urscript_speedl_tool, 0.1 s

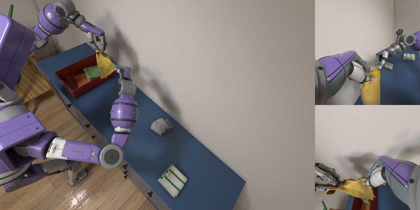R -128 636 630, -77 27 58, 64 25 72, 0, tips 14 39 126, 17 52 126, 6 45 63, -10 43 55. L -209 574 677, 21 92 -32, -97 18 -13, 0, tips 15 -37 125, 24 -52 126, 7 -52 126, -10 -43 56. Base. Camera 1000, 14 83 53, 99 -16 0

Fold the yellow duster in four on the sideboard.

speedl(in_tool([0.038, 0.005, -0.046, -0.18, -0.50, -0.24]), a=5) # right
rq_move(255) # right
set_thumb([0.000, 0.000, 0.000]) # right
set_index([0.000, 0.000, 0.000]) # right
set_middle([0.000, 0.000, 0.000]) # right
set_ring([0.000, 0.000, 0.000]) # right
speedl(in_tool([-0.018, 0.011, 0.026, 0.09, 0.20, -0.18]), a=5) # left
rq_move(255) # left
set_thumb([0.000, 0.000, 0.000]) # left
set_index([0.000, 0.000, 0.000]) # left
set_middle([0.000, 0.000, 0.000]) # left
set_ring([0.000, 0.000, 0.000]) # left
set_base([0.000, 0.000, 0.00])
